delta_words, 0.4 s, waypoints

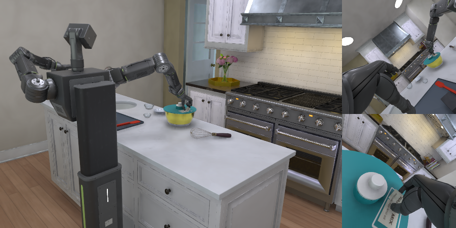R 122 577 2035, 6 100 3, 85 -7 52, 11, tips 13 22 105, 13 55 105, 6 36 63, -9 33 55, -18 33 50. L -626 354 2000, 51 81 28, -71 59 -40, 81, tips 13 11 103, 18 -89 104, 3 -90 105, -10 -89 102, -24 -88 86. Base. Camera 711, 1 29 96, 100 -2 0

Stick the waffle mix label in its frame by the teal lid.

R right 0 open 8t499493500i500502500m500500500r500500500l500500499 L right 0t500500500i500500501m500500500r500500500l501501500
